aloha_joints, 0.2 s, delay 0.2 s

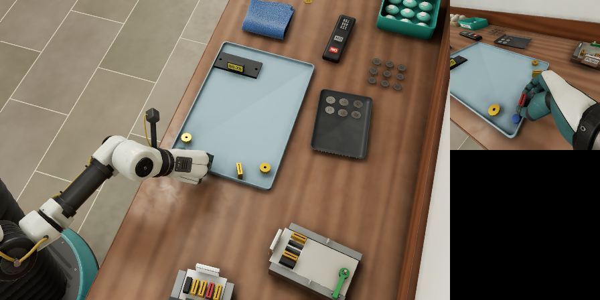R joints 3 22 98 2 -54 76, 522 -380 31, 47 32 -82, 56 -83 0, 17, tips 15 23 124, 16 66 125, 7 44 73, -10 40 65, -22 39 59. Torso joints 380. Base. Camera 41 -933 1192, 39 38 -84, 69 -72 0
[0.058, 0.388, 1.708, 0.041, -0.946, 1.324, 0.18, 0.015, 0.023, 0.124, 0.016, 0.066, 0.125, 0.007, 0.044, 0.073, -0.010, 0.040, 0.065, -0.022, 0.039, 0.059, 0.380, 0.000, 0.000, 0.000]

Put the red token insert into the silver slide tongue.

[0.060, 0.398, 1.717, 0.049, -0.955, 1.325, 0.02, 0.016, 0.040, 0.120, 0.017, 0.051, 0.121, 0.007, 0.044, 0.069, -0.010, 0.040, 0.061, -0.020, 0.040, 0.055, 0.380, 0.000, 0.000, 0.000]
